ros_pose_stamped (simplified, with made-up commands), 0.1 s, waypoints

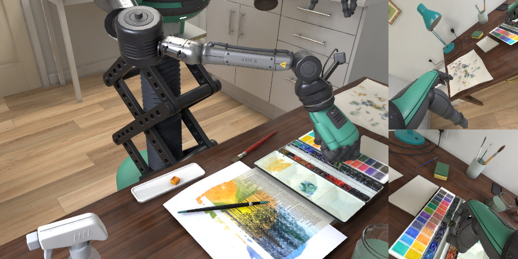R 664 -111 812, -16 22 -96, 98 -6 -17, 5, tips 18 32 107, 18 60 108, 7 45 66, -10 41 59, -22 41 54. L 407 330 999, 0 0 -100, -100 0 0, 96, tips 15 12 123, 21 -106 124, 4 -106 125, -13 -107 122, -28 -104 102. Base. Camera 863 -753 1270, -58 60 -55, 72 69 0
right_pose: {position: {x: 0.6641, y: -0.1109, z: 0.8119}, orientation: {x: -0.729, y: -0.671, z: -0.018, w: 0.137}}
right_gripper: {position: 0.0052}
right_thumb: {thumb_x: 0.0178, thumb_y: 0.0319, thumb_z: 0.1068}
right_index: {index_x: 0.0184, index_y: 0.0596, index_z: 0.1081}
right_middle: {middle_x: 0.0065, middle_y: 0.0446, middle_z: 0.0664}
right_ring: {ring_x: -0.0095, ring_y: 0.0409, ring_z: 0.0592}
right_little: {little_x: -0.0216, little_y: 0.0407, little_z: 0.0540}
left_pose: {position: {x: 0.4070, y: 0.3304, z: 0.9991}, orientation: {x: 0.707, y: -0.707, z: -0.001, w: 0.001}}
left_gripper: {position: 0.0960}
left_thumb: {thumb_x: 0.0151, thumb_y: 0.0120, thumb_z: 0.1231}
left_index: {index_x: 0.0211, index_y: -0.1057, index_z: 0.1242}
left_middle: {middle_x: 0.0040, middle_y: -0.1062, middle_z: 0.1253}
left_ring: {ring_x: -0.0125, ring_y: -0.1069, ring_z: 0.1215}
left_little: {little_x: -0.0282, little_y: -0.1044, little_z: 0.1022}
base: {forward: 0.0000, left: 0.0000, turn_left: 0.000}

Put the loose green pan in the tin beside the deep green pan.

right_pose: {position: {x: 0.6765, y: -0.0984, z: 0.7990}, orientation: {x: -0.734, y: -0.665, z: -0.017, w: 0.137}}
right_gripper: {position: 0.0022}
right_thumb: {thumb_x: 0.0176, thumb_y: 0.0324, thumb_z: 0.1062}
right_index: {index_x: 0.0182, index_y: 0.0563, index_z: 0.1065}
right_middle: {middle_x: 0.0065, middle_y: 0.0441, middle_z: 0.0669}
right_ring: {ring_x: -0.0095, ring_y: 0.0405, ring_z: 0.0598}
right_little: {little_x: -0.0212, little_y: 0.0399, little_z: 0.0546}
left_pose: {position: {x: 0.4068, y: 0.3302, z: 0.9991}, orientation: {x: 0.707, y: -0.707, z: -0.001, w: 0.001}}
base: {forward: 0.0004, left: 0.0004, turn_left: 0.000}
